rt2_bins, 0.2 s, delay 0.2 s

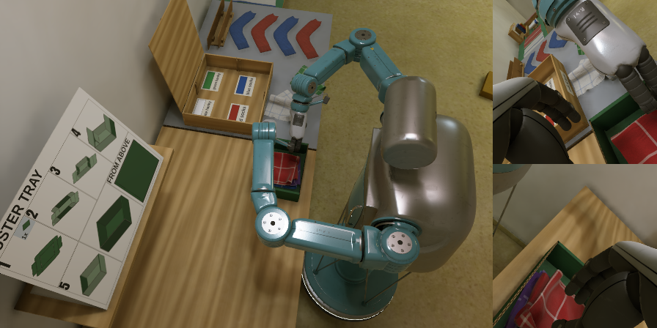R 378 -175 141, 0 0 -100, 1 100 0, 31, tips 15 24 124, 21 70 125, 4 70 125. L 472 -119 191, 0 0 -100, -14 99 0, 63, tips 15 -8 124, 21 -85 125, 4 -86 126. Base. Camera 360 612 1256, 13 -50 -85, -97 -25 0

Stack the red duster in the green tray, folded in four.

0 128 127 132 128 128 127 174 128 128 128 128 128 128 128 128 128 132 150 134 128 128 142 89 128 128 128 128 128 128 128 128 128 128 128 128
